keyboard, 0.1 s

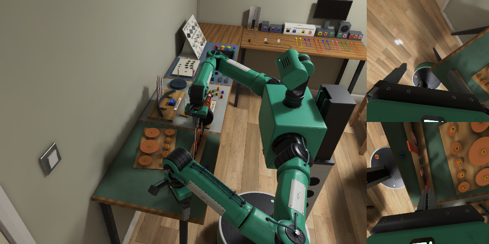R 73 940 1162, -1 100 0, -96 -1 27, 3. L -14 832 593, 0 100 0, -46 0 89, 110. Base. Camera 1116, 0 62 78, 100 -1 0

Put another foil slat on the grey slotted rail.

R> a10 r3 w24 e1 x2
